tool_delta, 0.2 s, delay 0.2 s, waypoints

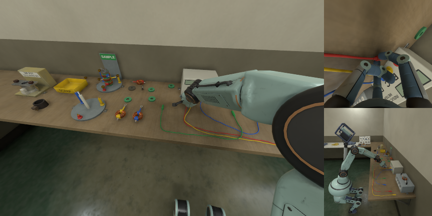R 157 449 513, 7 76 64, 13 -64 75, 18, tips 0 27 99, 11 3 142, -11 3 143. Base. Camera 1279, 0 70 71, 100 0 0

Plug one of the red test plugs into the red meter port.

R500499501500499501514t500501502i510507500m491506499 B500500500
